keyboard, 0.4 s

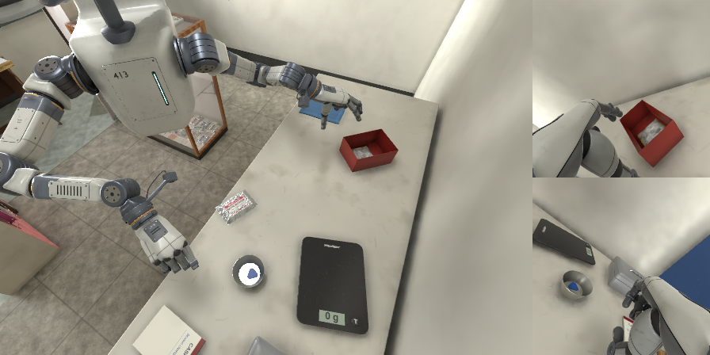R -206 576 173, 23 93 -28, 70 -36 -62, 19, tips 17 23 106, 17 71 108, 6 44 74, -10 40 66, -21 39 60. L 222 530 603, 33 94 -6, -94 33 -1, 96, tips 15 9 124, 24 -102 125, 6 -103 125, -10 -40 66, -22 -39 60. Camera 1533, -3 81 59, 100 4 0

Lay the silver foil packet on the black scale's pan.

R> a75 r23 w11 k1 j1
